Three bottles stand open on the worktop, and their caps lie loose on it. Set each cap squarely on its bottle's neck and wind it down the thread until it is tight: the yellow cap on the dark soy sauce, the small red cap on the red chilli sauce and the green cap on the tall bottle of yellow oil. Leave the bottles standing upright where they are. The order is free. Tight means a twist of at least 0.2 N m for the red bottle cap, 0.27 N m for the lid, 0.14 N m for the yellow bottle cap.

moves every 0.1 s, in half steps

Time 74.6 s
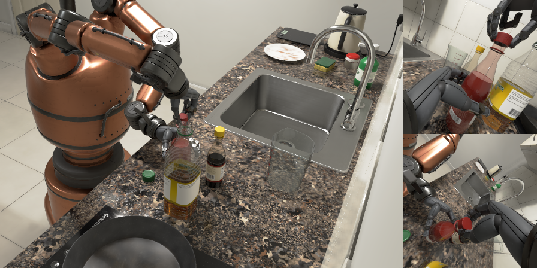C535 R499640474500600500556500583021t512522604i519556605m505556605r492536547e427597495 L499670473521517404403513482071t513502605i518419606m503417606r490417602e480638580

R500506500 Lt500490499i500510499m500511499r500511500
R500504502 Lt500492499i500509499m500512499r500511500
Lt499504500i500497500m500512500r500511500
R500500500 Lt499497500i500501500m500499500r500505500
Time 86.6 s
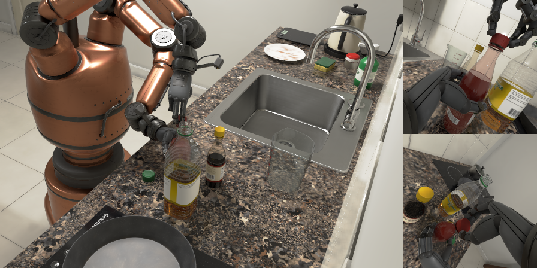C535 R498641474500600500480500402031t509518604i520561605m505564605r491536548e446570547 L500670473520517404403513482057t513496604i518427605m504427605r489429603e479638580

R500476502t503491500i500507500m500504500r501498506 Lt500515499i500485500m500483500r500486499
R502462500500496500500t503498500r501499505 Li499485499m499485500r500485500
R519464498500478500500r500499504 L497498503t500509500i499491499m499491500
R538474495500458500500 L499498506t500501500i499499500
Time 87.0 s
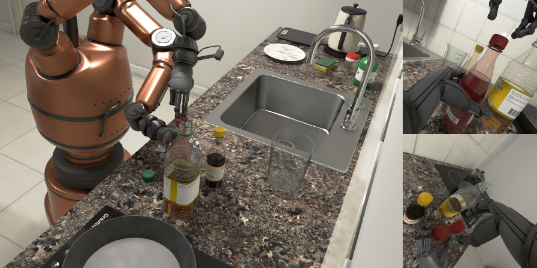C535 R499635474500600500484500401046t512510604i520568605m505568605r492534553e444567546 L499670473521517404403513482081t513510603i518412605m504413605r489415603e479638580

R547484493500442502500 L497496520m500501500r500499500
R549492493500432502500 L493492539
R549498493500428500500 L487488561t500499500
R547500493500428498500 L489486571t500495501i500505501m500505500r500504500e546490556
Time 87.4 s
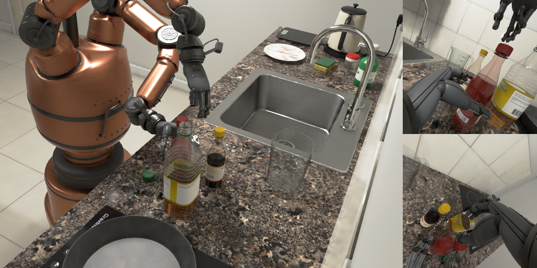C535 R511633473499600500535500406044t512511604i520568605m505568605r491533555e440565538 L498669481521517404403513482081t513509604i518413605m503413605r489412603e485636586

R547504493500426500500 L518488562500508500500t500494501e549488563
R547508493500428500500 L549492545500516498500t500496500m499500500r500505500
R545516492500428500500 L574496524500520498500t500491501i500503500m500501500
R537520492500432500500 L585500506500522498500t499500500i500501500m500502500
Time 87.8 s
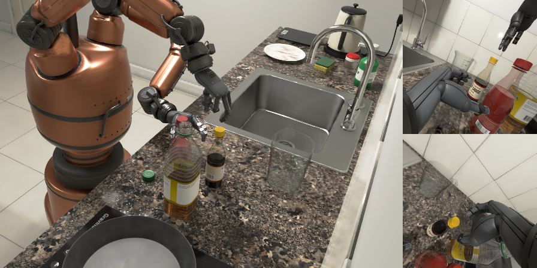C535 R521635471499600500578500437044t512511604i520568605m505568605r491533555e436570522 L506667491512517402401514491073t513502605i517418606m503416605r489417603e494632599

R520514495500458500500 L587504488500522498500t500491501i500504500m500505500
L580506476500520498500t500503499i500499499m500502500
L560506465500518498500
L539508458500514498500m500499500
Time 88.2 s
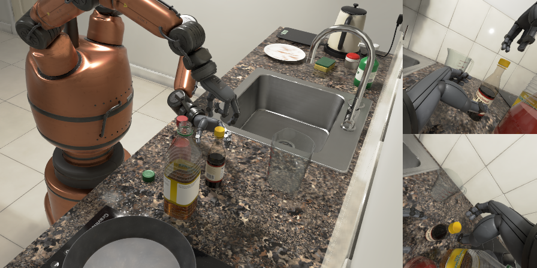C535 R524636471500600500588500453044t512511604i520568605m505568605r491533555e435574516 L522668486497517402401515506069t513500605i517419605m503419605r489418603e495632600

L518506469500508500500i500499500
hold
R498498501500498500500
hold
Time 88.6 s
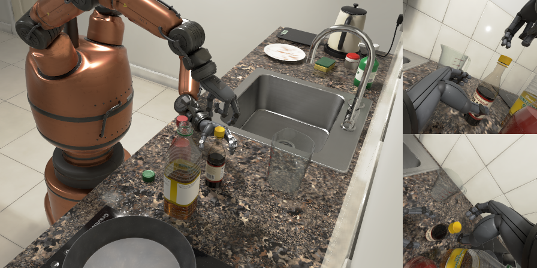C535 R524636471500600500588500453044t512511604i520568605m505568605r491533555e435574516 L525669482493517402402515509072t513503604i517418605m503419605r489418603e493634597

hold
hold
R500500500
R500504500 L500500492
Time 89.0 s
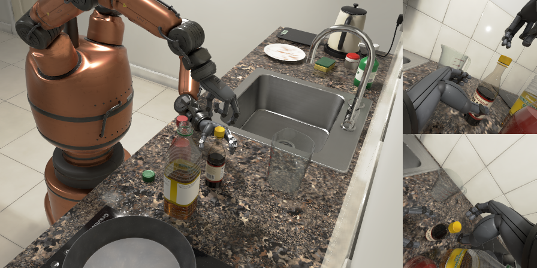C535 R524636471500600500589500453044t512511604i520568605m505568605r491533555e435574516 L525669482493517402402515509072t513503604i517418605m503419605r489418603e493634597

R498510500 L498502473
R496516499 L495504460
R499522498 L495504460
R500524500 L498504467
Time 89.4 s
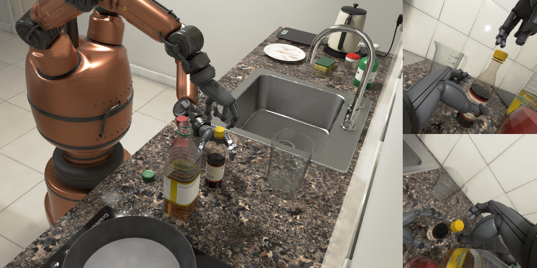C535 R523640470500600500588500453044t512511604i520568605m505568605r491533555e435575516 L524670475493517402402515509072t513503604i517418605m503419605r489418603e488636590

R500524502 L498502473
R500524502 L498502481t500486500i500512500m500512500r500511500
R500520500 L497500487
R500514500 L498502491t500487500i500511500m500512500r500510499
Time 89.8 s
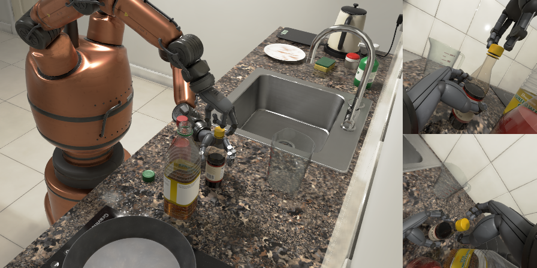C535 R523645470500600500588500453044t512511604i520568605m505568605r491533555e436576515 L524671470493517402402515509054t513494604i517427605m503427605r489426603e484638585

Lt500488500i500503500m500512500r500511499
Lt500496500i500497500m500512500r500512500
Lt500495500i500504500m500501499r500505500
Lt500483497i500510499m501503498r500502500
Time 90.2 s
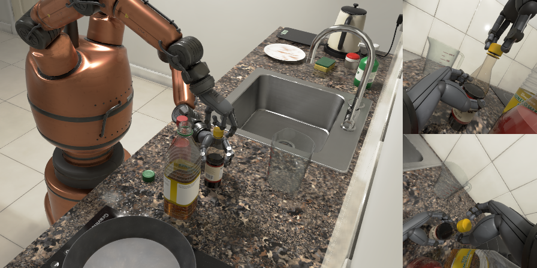C535 R523646470500600500588500453044t512511604i520568605m505568605r491533555e436577515 L524671470493517402402515509047t513491605i517428605m503433606r489436602e483639584

Lt501471493i500517498m501504497
Lt501470493m500507498r501504499
Lt501470492i500517497m500510498
hold
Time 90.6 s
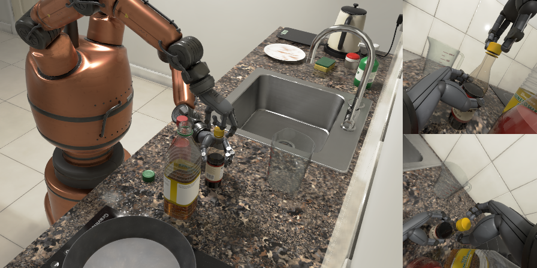C535 R523646470500600500588500453044t512511604i520568605m505568605r491533555e436576515 L524671470493517402402515509043t514487604i518432605m503432605r490435602e483639584

hold
hold
hold
hold
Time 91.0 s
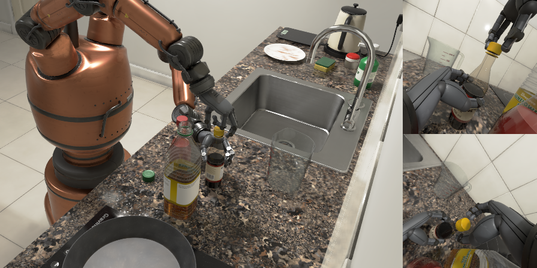C535 R523646470500600500588500453044t512511604i520568605m505568605r491533555e436576515 L524671470493517402402515509042t514487604i518432605m503433605r490435602e483639584

R500502502
hold
hold
hold
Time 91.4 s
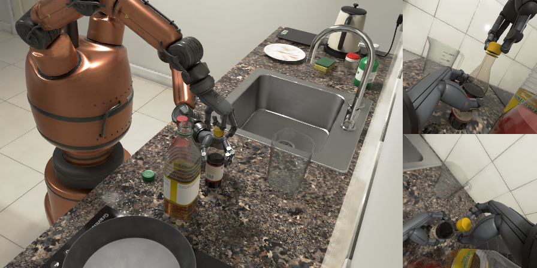C535 R523646470500600500588500453044t512511604i520568605m505568605r491533555e436577515 L524671470493517402402515509042t514487604i518432605m503433605r490435602e483639584

R500498502
R499498504t500506500i500494500m500494500
Rt500512500i500488500m500488500
Ri500488500m500488500
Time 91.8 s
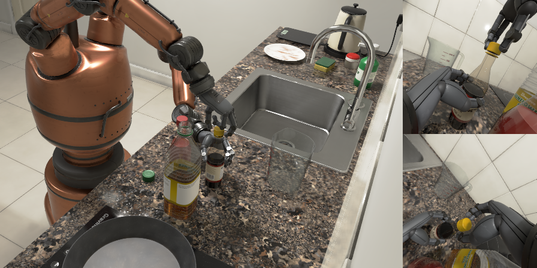C535 R523646471500600500588500453035t512515604i520563605m505563605r491533555e436576515 L524671470493517402402515509042t514487604i518432605m503433605r490435602e483639584

Rt500510500i500489500m500489500
Rt500503500i500495500m500495500
Rt501500500i500499500m500498499
Rt501508498i499498499m500496498r500501499
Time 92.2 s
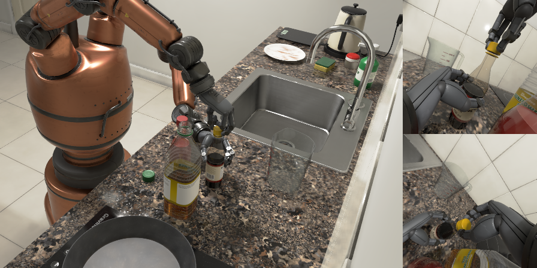C535 R523646471500600500588500453022t512520605i520555606m506555606r491533555e436576515 L524671470493517402402515509042t513487604i518432605m503433605r490435602e483639584

Rt501515496i499495498m499494497r501500497
Rt501517495i499493498m499493497
Rt501517495i499491498m499491497r500500498
Rr500500498
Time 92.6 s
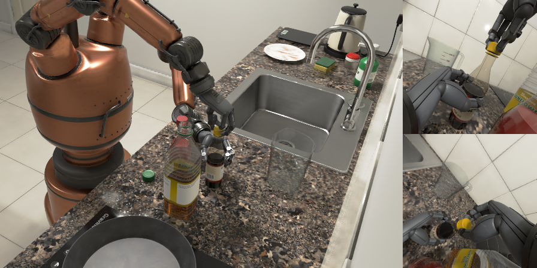C535 R523646471500600500588500453020t513523604i520555605m505555605r492534553e436576515 L524671470493517402402515509042t514487604i518432605m503433605r490435602e483639584

Rr500500498
Rr500500498
R498498500500506500500t501520494i498490497m500489496r500500498
R500500502500532500500t503530487i498484494m500484493r500500498
R500500502502556500500t503533485i498482493m500483492r500501498
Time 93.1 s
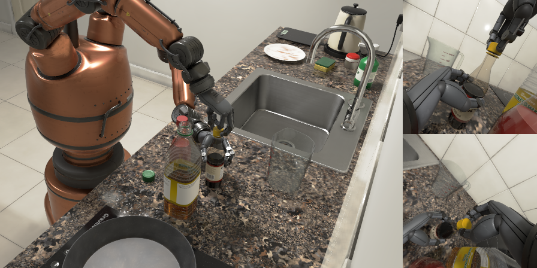C535 R523646471500600500583500445019t512523604i520554605m505555605r492534550e438575518 L524671470493517402402515509042t513487604i518432605m503433605r490435602e483639584

R501500504500560500500t505534484i497481493m500481491
R500498502498554500500i496483493r500501499
R500498500500548500500t509533485i496485494r500501499 L500498500
R500498500500544498500t511530487i498487495m496483492
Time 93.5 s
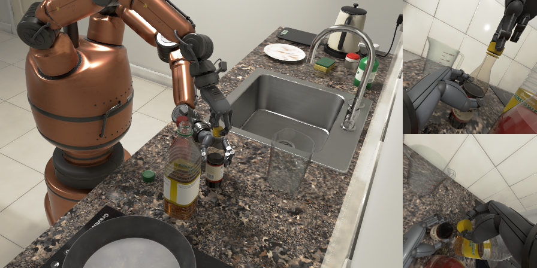C535 R523646471500600500555500416017t505523604i520551605m510555605r492535548e446577531 L524671470493517402402515510042t513487604i518432605m503433605r490435602e483639584

R500498502500528500500t513526490i498491497m495485494r500501499
Rt515522493i498493498m495487495
R498498501500502500500t517519494i498495498m497488495
R498498500t517517495i498495498m498488495
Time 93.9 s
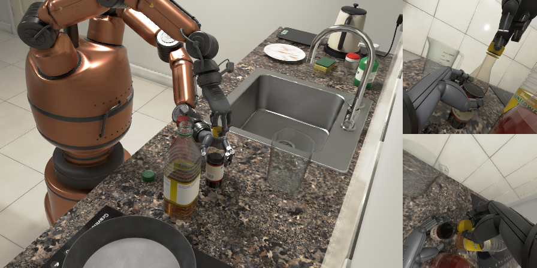C535 R523646471500600500545500410017t505523604i520551605m506556606r492536547e448579533 L524671470493517402402515510042t513487604i518432605m503433605r490435602e483638584

Rt515515496i499495498m499489496
R498498500500498500500t510512498i499496499m499491497
R498498500500484500500t502504499i500498499m500497499
R498498500500470502500t498500500i500501500m500501500 Lt501478495i499512499m500507499r500503500
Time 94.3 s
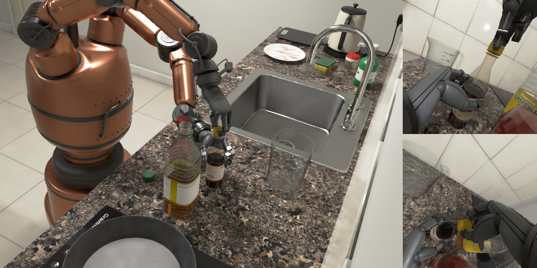C535 R524646471500600500549500413019t508522604i521552605m506555606r492536547e447578532 L524671470493517402402515510042t513487604i518432605m503433605r490435602e483638585

R498498500500472502500t499498499i500503500m500504500 Lt500492499i500504500m500502500r500501500
R498496500500480500500t499496500i500505500m500505500 Lt500501500i500499500m500499500r500499500
R500494502500486500500t503485500i500517500m500516499r500499504 Lt500503500i500497500m500497500r500497500
R500490502500492500500t505484500i499519500m500515499 Lt500504500i500495500m500495500r500495500
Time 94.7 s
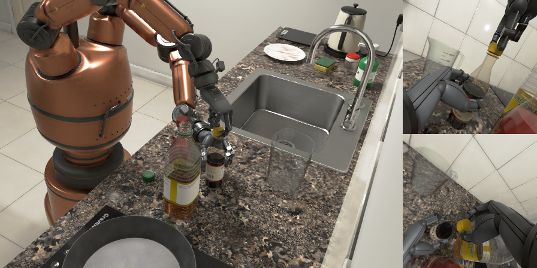C535 R523645471500600499563500423031t507517604i521559605m506562606r492536548e444576528 L524671470493517402402515509047t513490604i518430605m503431605r490433602e483638584

R500476502t505488500i499514500m500511499r500499504 Lt500516499i500484499m500484499r500484500
R494460501t503495500i499505500r500499504 Li500485500m500487500r500486500
R467444502t502499500m499500500r500499504 L500498502t500510500i500492500m500493500
R434438501500498500500 L499498506t500502500i500501500
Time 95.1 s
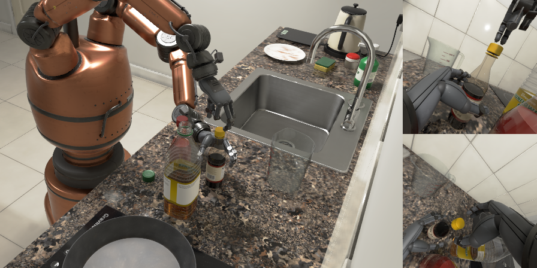C535 R521638471500600500564500423055t512505604i520573605m506573605r492534553e440571528 L524671470493517402402515509076t513504604i518414605m503417605r490419602e483638584

R413438502502496500500r500500502 L499494520
R405444502502496500500 L501492537i500502500
R401464503500496500500 L505490555
R398488504500496500500 L505486565504500499500t500505500i500495500m500494500r500494500
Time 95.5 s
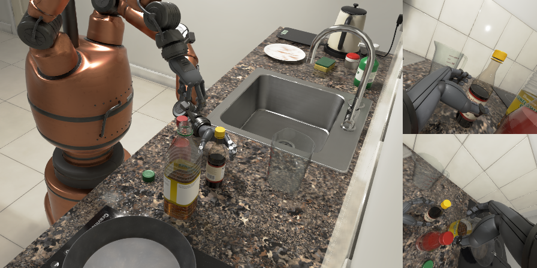C535 R504627471500600500566500425054t512506604i520572605m505573605r492534555e423555530 L524670475494517402402515509073t513503604i518418605m503418605r490418602e490635592

R405524502500496500500 L501480562526502494500t500514495i500483493m500483494r500484495
R418556501500494502500 L496478550551504486500t500516494i500485493
R438582501 L492476543565508477500t499511494i500490494m500489495r500489495
R455596499502496500500 L489476538571512470500t500505497i500493495
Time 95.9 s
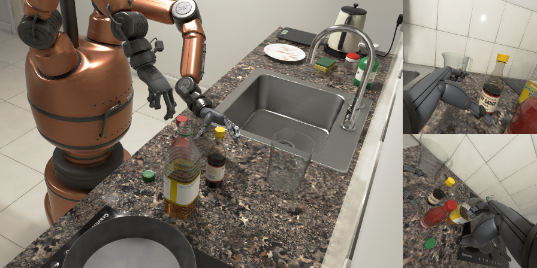C535 R483637472500600499569500428054t512506604i520572605m505573605r492534555e413550529 L524666489494548412404521518081t512518599i518405602m503402600r490403598e496613600

R469604501502496500500 L488474540569516461500
R477608501500496500500 L488474540564522456500
R485608501500496500500 L486474540558528454500
R492606500500496500500 L486474540555534452500
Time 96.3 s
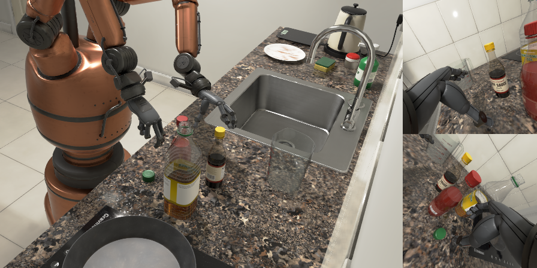C535 R478660472500600500571500430054t512506604i520572605m505573605r492534555e421557524 L522662499504583444418534545081t513520598i518402600m503401600r490401597e485586595

R496598501500496500500 L484476539553538451500
R498584501500496500500 L482478539549542450500
R498550501 L481480537545546449500
R498516500 L483482537541548450500
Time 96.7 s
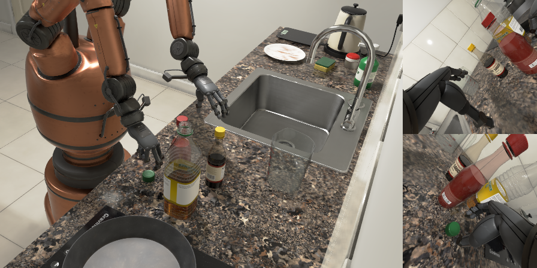C535 R477677472499600500573501432054t512506604i520572605m505573605r492534555e430567519 L519658508522593470446537576081t513520598i518402600m503401600r490401597e475572594

L483484535539548450500
L484486533535548447500
L482488531532548444500
L484488531528548443500
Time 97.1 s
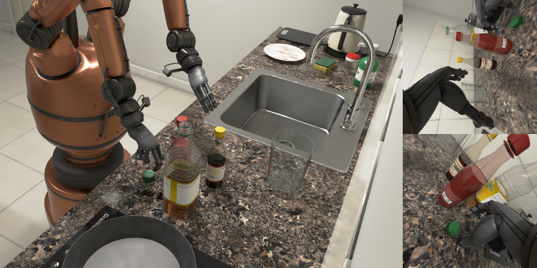C535 R477677472500600500573500432054t512506604i520572605m505573605r492534555e430567519 L517655515549585483491525596081t513520598i518402600m503401600r490401597e469565596

L485490529523548440500
L487492528517546438500
L488496524509544436500e500498500
L491500520499544434500e511510497
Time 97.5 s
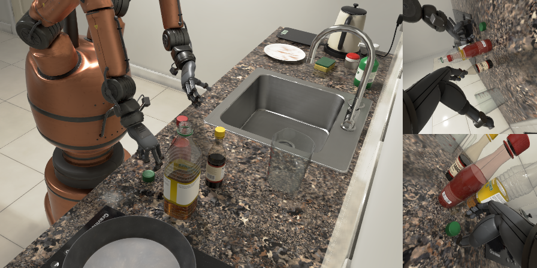C535 R477677472500600500573500432054t512506604i520572605m505573605r492534555e430567519 L514652522577555469536501593081t513520598i518402600m503401600r490401597e467562597

L496504517487544433500
L497504514482540440500
L498502508486524464500
hold
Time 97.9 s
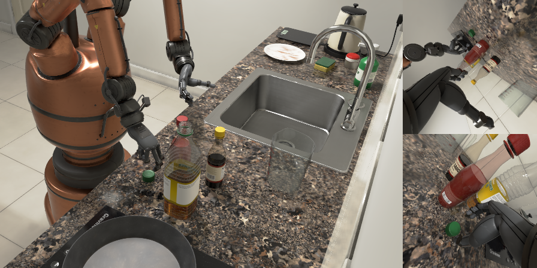C535 R477677472500600500573500432054t512506604i520572605m505573605r492534555e430567519 L514651524581519444558490581081t513520598i518402600m503401600r490401597e472568595

hold
L500498500498500500500
hold
hold
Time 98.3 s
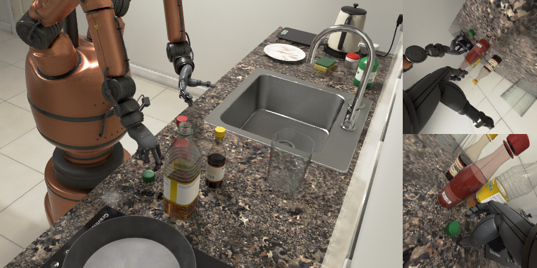C535 R477677472500600500573500432054t512506604i520572605m505573605r492534555e430567519 L514651524581517444558490581081t513520598i518402600m503401600r490401597e472569595

R498524501
R496546501
R498550501
R500540502t500507500i500494500m500494500
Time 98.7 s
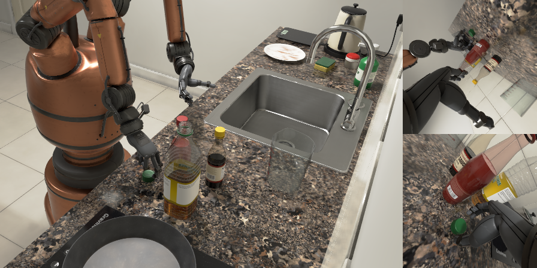C535 R477685472500600500573500432054t512506604i520572605m505573605r492534555e434572517 L514651524581517444558490581081t513520598i518402600m503401600r490401597e472569595

R500528502t500513500i500488500m500488500e518522500
R498518500t500513500m500488500e514516501 L498498501
Rt500511500i500489500m500489500
R498502500t501505499i500497499m500498499
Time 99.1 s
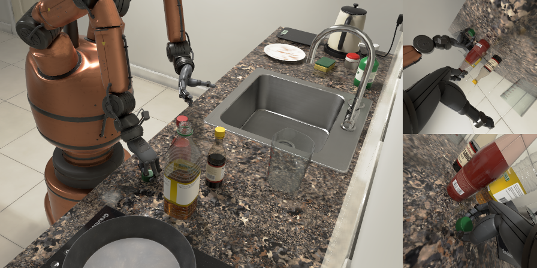C535 R477689472500600500573500432032t512517604i520561606m505561605r492534555e437576517 L514651524581517444558490581081t513520598i518402600m503401600r490401597e472569595

Rt501513497i499495498m500495498r500500498
Rt502523493i499491497m500491496
Ri499490498m500490497r500500497 L500500500
Rt502523493i499487497m500488496
Rm500487496r500500498
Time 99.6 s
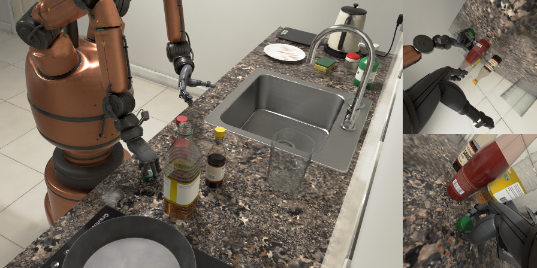C535 R476689472500600500573500432029t513519604i520560605m505561605r492534552e437576517 L514651524581517444558490581081t513520598i518402600m503401600r490401597e472569595

Rr500500498
Rr500500498
hold
R500494500m500488496r500500498
R500466500500498500500
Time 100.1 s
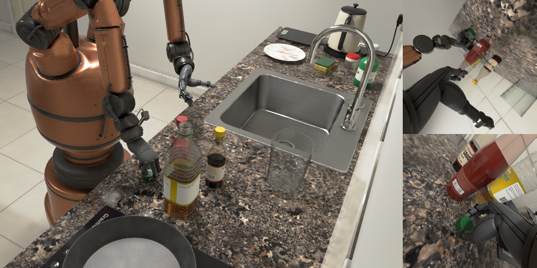C535 R477689472500600500573500432029t513519604i521560605m505560605r492534550e437575517 L514651524581517444558490581081t513520598i518402600m503401600r490401597e472569595

R502434499500496500500
R505410495500490500500r500501498
R506398493500482500500
R507394489500480500500
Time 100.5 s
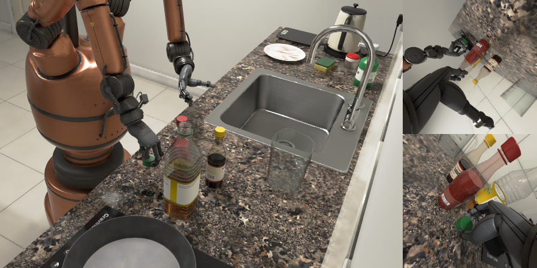C535 R478672471500600500578500438029t513519604i521560605m505560605r492535548e424564516 L514651524581517444558490581081t513520598i518402600m503401600r490401597e472569595

R508394485500480500500 L495498497
R512394482500480500500r500501499 L473498475
R513394480500480500500 L450496451500498500500
R516394477500480500500 L434494433
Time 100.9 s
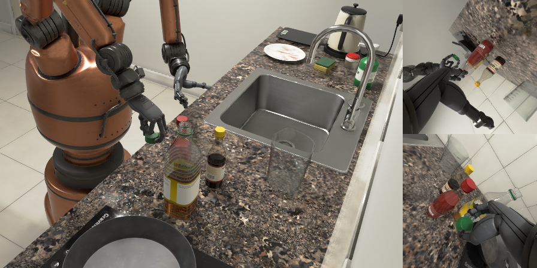C535 R480649467499600500587500450029t513519604i521560605m505560605r492536547e403558509 L508651518581517444558490581081t513520598i518402600m503401600r490401597e469569591

R520394478500480500500 L430492425502496500500
R526398477500480500500 L432490422
R529402472502480500500 L433490420500496500500
R534408463502480500500 L435490419
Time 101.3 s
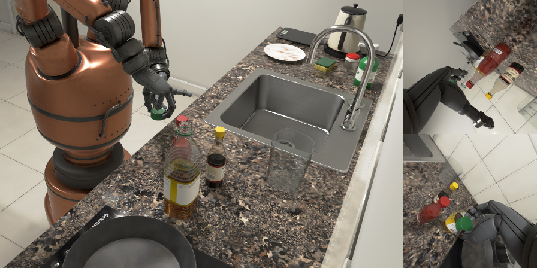C535 R485627462499600500593501463029t513519604i521560605m505560605r492536546e398560505 L494649502583517446556490582081t513520598i518402600m503401600r490401597e458569582

R539416456500480500500 L438492417500498500500
R545442451500482500500 L449494422500498500500
R548466448500484500500 L458494428500498502500
R546488447500486500500t502526492i498487497m500487496 L464494429500498500500
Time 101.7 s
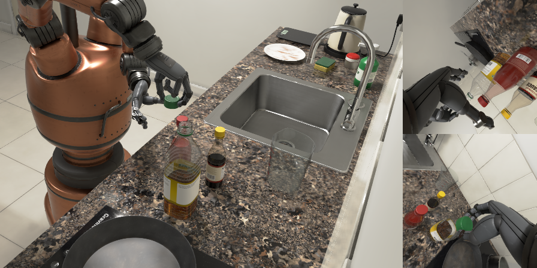C535 R493615453499600500597501475029t513519604i521560605m505560605r492536546e408571499 L484648486583517448554490583081t513520598i518402600m503401600r490401597e448573573

R542510453500488498500t502526491 L464494417500496500500
R532526462499492498500 L471496407
R513518479498498500500 L487500400500498500500
R504502493 L508504407498498500500
